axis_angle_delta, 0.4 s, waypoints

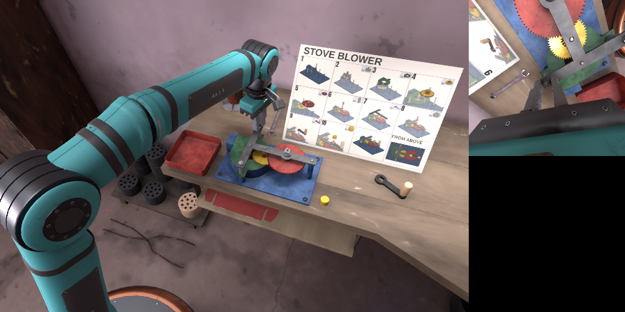R 773 20 907, 0 0 -100, -100 4 0, 20. Camera 235 -382 1583, 45 44 -77, 63 -78 -7

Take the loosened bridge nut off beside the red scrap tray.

position: 0.0 0.1 0.1; rotation: 0.00 -0.01 -1.00 61.3
